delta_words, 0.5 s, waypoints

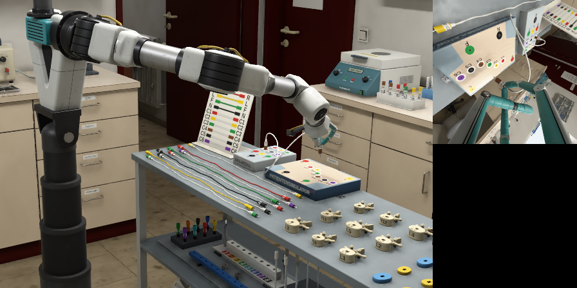R 342 608 2074, 22 60 77, 18 -80 58, 33, tips 0 53 154, 7 3 198, -7 3 198. Base. Camera 763, 0 28 96, 100 -2 0

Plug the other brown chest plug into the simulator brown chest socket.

R left 1 down 55 away 1 tipaway 0 close 15i490500497m510500497 B500500500
